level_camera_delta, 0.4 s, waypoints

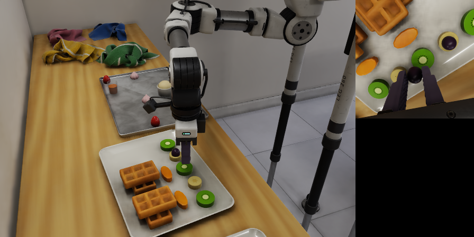R 11 511 614, -1 100 1, -1 -1 100, 23. Base. Camera 583, -1 55 84, 100 2 0

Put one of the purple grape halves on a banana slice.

R523518462500500499499 B500500500
